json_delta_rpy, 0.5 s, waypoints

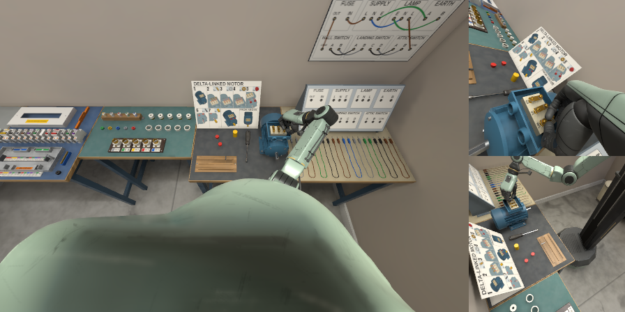R 712 -69 188, 4 4 -100, 63 77 5, 0, tips 17 45 128, 25 66 130, 8 53 86, -14 49 77. Base. Camera 94 19 914, 46 15 -88, 31 -95 0

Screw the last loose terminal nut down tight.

{"arm": {"position": {"x": -3.1, "y": 1.7, "z": -0.1}, "rotation": {"roll": 0.1, "pitch": 0.1, "yaw": 0.0}, "grip": 0.04, "thumb": {"thumb_x": -0.3, "thumb_y": -5.1, "thumb_z": 0.0}, "index": {"index_x": 4.1, "index_y": 5.1, "index_z": 0.0}, "middle": {"middle_x": 0.0, "middle_y": 0.0, "middle_z": -0.6}, "ring": {"ring_x": 0.0, "ring_y": 0.0, "ring_z": -0.5}}, "base": {"forward": -0.2, "left": 0.0, "turn_left": 0.0}}
